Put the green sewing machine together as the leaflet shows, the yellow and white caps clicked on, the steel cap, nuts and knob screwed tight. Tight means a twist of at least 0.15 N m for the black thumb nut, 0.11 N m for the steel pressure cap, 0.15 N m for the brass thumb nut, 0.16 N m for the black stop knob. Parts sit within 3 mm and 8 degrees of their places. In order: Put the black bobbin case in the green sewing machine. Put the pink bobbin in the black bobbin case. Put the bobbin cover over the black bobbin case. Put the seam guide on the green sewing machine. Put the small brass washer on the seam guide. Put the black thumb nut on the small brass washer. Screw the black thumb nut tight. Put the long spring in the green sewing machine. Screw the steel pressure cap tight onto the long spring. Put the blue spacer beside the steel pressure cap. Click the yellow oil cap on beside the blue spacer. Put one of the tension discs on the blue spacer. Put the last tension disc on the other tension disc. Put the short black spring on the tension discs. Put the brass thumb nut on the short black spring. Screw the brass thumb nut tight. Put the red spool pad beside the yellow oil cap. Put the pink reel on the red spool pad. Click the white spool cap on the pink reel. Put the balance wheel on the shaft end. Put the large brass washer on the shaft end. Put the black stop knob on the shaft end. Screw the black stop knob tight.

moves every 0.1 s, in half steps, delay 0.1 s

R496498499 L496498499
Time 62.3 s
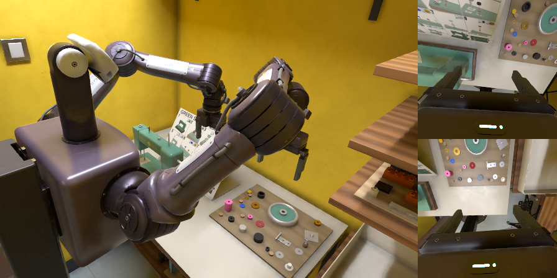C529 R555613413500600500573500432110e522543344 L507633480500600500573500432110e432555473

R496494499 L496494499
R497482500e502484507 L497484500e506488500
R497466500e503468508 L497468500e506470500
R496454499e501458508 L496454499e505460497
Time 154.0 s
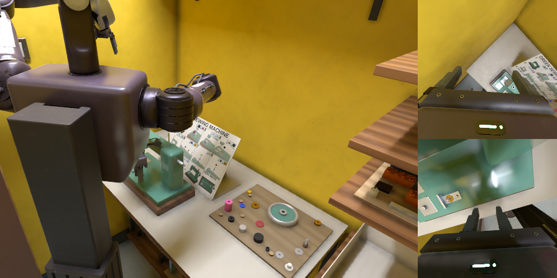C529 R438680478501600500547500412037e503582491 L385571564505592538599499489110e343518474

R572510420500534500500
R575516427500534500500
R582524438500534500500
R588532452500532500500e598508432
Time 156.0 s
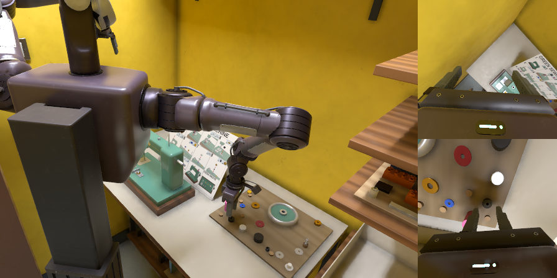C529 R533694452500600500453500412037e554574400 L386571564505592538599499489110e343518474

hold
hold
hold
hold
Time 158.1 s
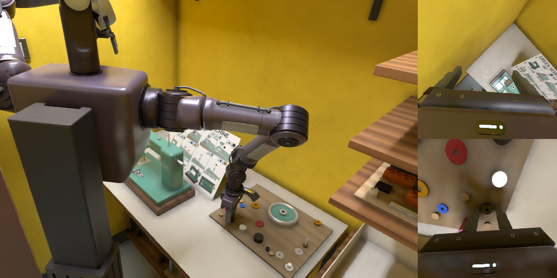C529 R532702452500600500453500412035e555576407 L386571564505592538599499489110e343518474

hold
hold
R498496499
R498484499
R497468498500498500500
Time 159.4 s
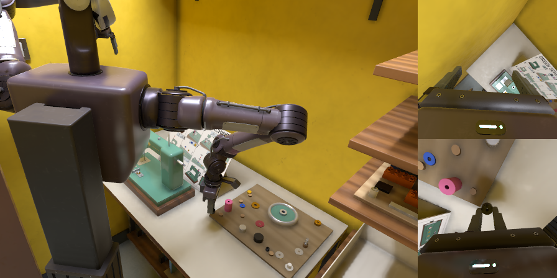C529 R509693452500600500479500402022e556577413 L385571564505592538599499489110e343518474

R391500499500464500500
R393492500500464500500
R395480502500464500500
R398468504500466500500e428544639
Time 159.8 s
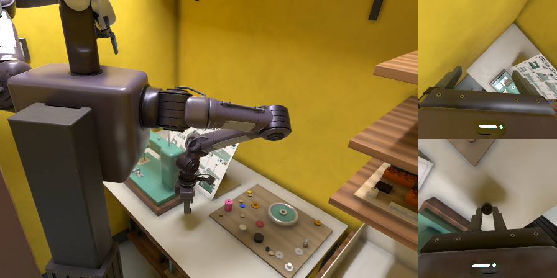C529 R486693452500600500506500400022e552589439 L385571564505592538599499489110e343518474

R401458510500466500500e409532639
R405454522500466500500e395506635
R409460539500464500500e383470627
R414470552500464500500e383438608
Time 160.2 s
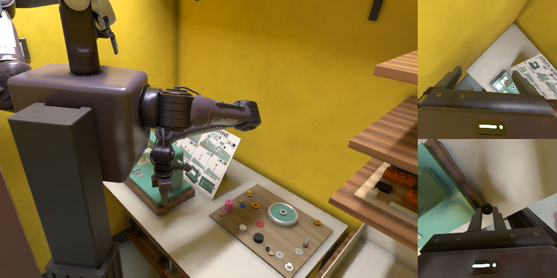C529 R464685455500600500532500405022e533595469 L385571564505592538599499489110e343518474

R421480564500464500500e402440575
R426486571500462500500e425460547
R429490578500464500500e437480531
R436494582500466500500
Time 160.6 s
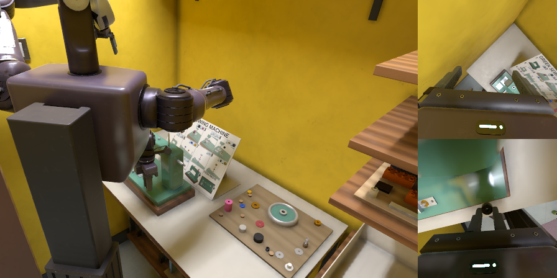C529 R446680469501600500558500418022e511584488 L385571564505592538599499489110e343518474

R439498584500466500500
R442500587501466503500
R452504586502470501500
R466506583502476501500
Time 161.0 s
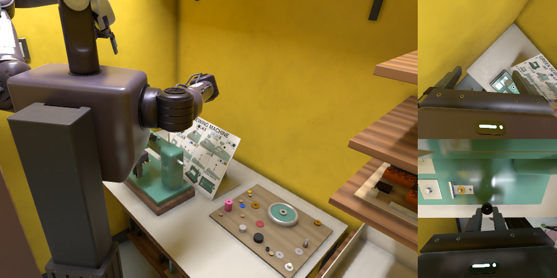C529 R432680488501600500577499436022e499582492 L385571564505592538599499489110e343518474

R487506561502484501500
R505506537
R509508515500498500500
R505508503
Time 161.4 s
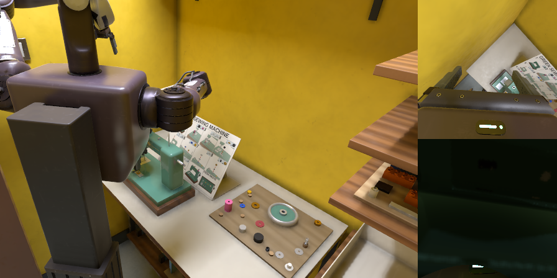C529 R428682503500600500584500446022e494581493 L385571564505592538599499489110e343518473

hold
hold
hold
hold
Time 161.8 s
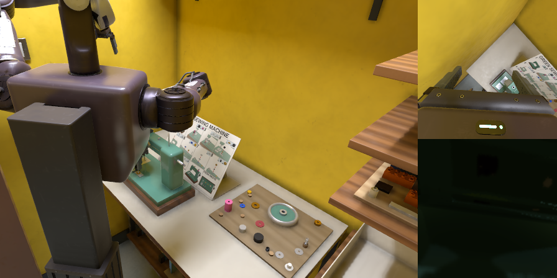C529 R428683503501600500585500447022e493581493 L385571564505592538599499489110e343518473

hold
hold
R503500495
R505500496
hold
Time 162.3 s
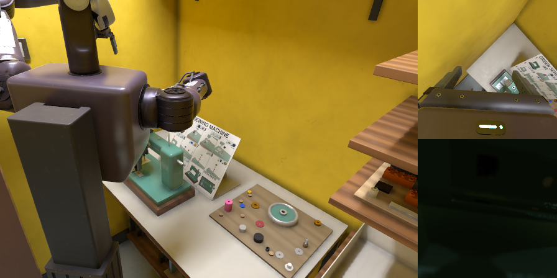C529 R429683503501600500585500447022e494581493 L385571564505592538599499489110e343518474

hold
hold
R501502498
R501508498502500501500
R502512497
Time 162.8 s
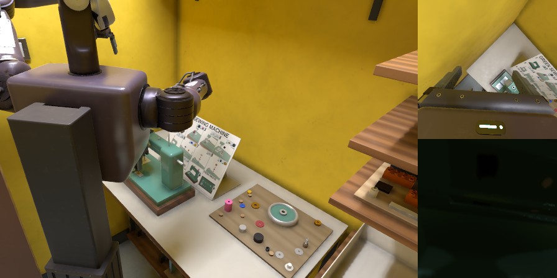C529 R429683503500600500585500447022e494581493 L385571564505592538599499489110e343518474

R502512497
R501510498
R501510498500506500500
R499506497500532500500
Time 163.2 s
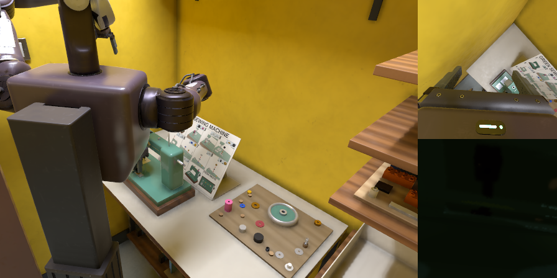C529 R429686503500600501584500446022e494583493 L385571564505592538599499489110e343518474

R498502499500562500500
R500500500502574501500
R500500500502572501500
R501500498500544500500
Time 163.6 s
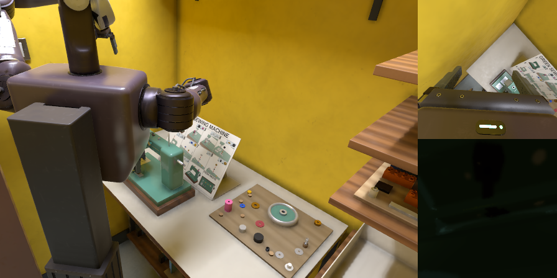C529 R428687504501600501547500412022e494588492 L385571564505592538599499489110e343518473

R501500498500516500500
hold
R502500497
R502500497500500500510
hold
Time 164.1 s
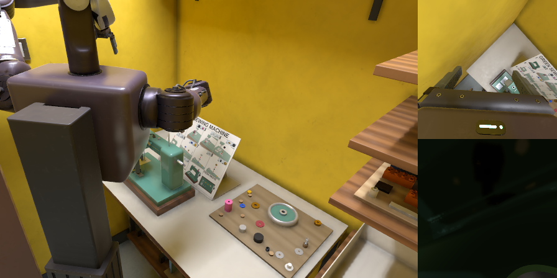C529 R428687504501600501540500408022e494588492 L385571564505592538599499489110e343518474

hold
hold
hold
hold
R501496498
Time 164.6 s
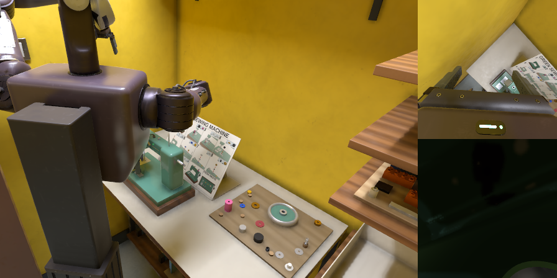C529 R428687504501600501540500408032e494589492 L385571564505592538599499489110e343518473

R501490498500498500500
R504484498499494497500
R507486497499486490500e476474508
R509492496501478484500e452464512
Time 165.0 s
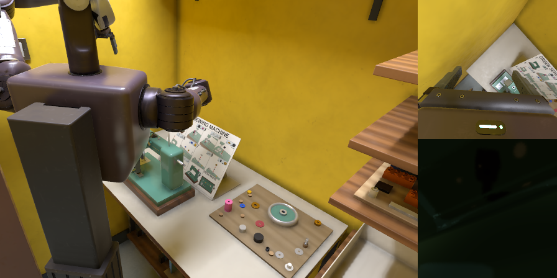C529 R429685503504600500545498411032e492585493 L385571564505592538599499489110e343518474

R511494498501474479500e443460511
R512494496502474478500e441462507
R514494497504474479500e446472503
R514496497505476482500e452484500
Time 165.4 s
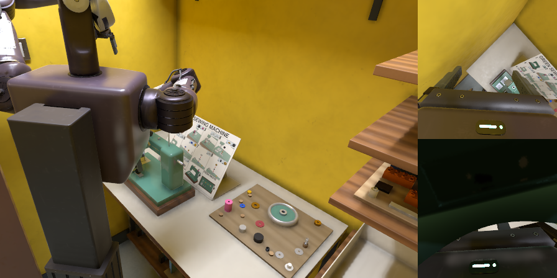C529 R431684503518598504559492420032e483579495 L385571564505592538599499489110e343519473

R509504496503484488500e468496498
R506512499e484508499
R512510503505498503500e516506501
R522506507511496509500
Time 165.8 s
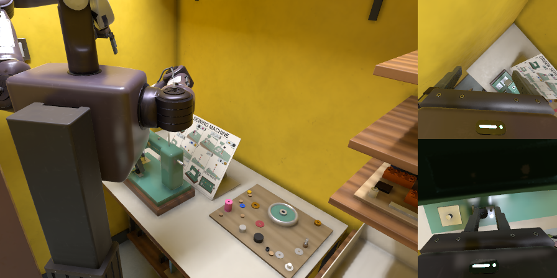C529 R432685503524597508566489426032e476577495 L385571564505592538599499489110e343518474

R528508501515494514500
R526510488518494516500
R515508476516496515500
R502508471511498509500
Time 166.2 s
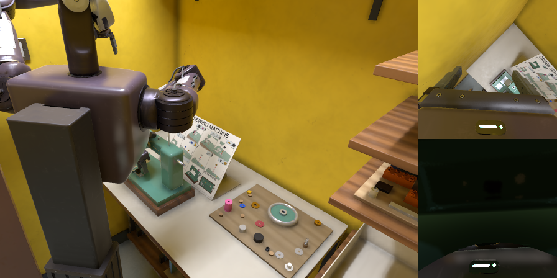C529 R436686503512597521570507429033e487576495 L385571564505592538599499489110e343519473

R488506474500500500500
R478504479491502492500
R477504495484504485500
R480502506479506482500
